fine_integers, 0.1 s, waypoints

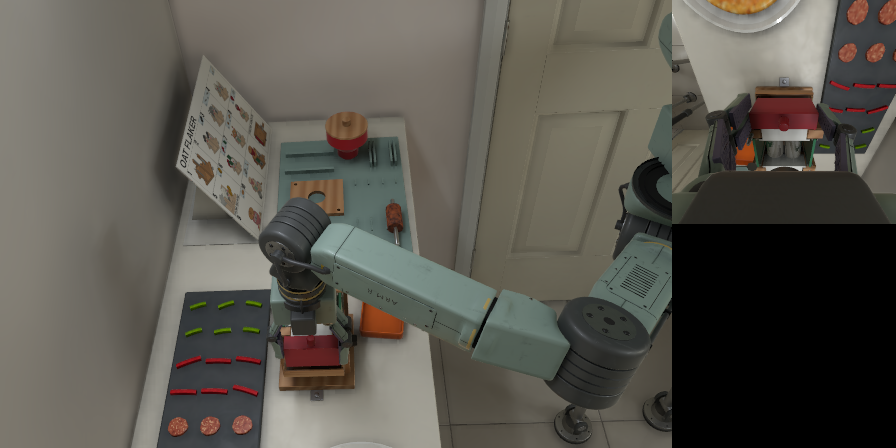R 768 41 881, 0 0 -100, 99 -17 0, 81. Camera 781 599 1728, -8 -68 -73, -98 17 -5
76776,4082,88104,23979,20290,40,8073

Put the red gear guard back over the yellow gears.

76794,4108,86705,23842,20460,26,7145
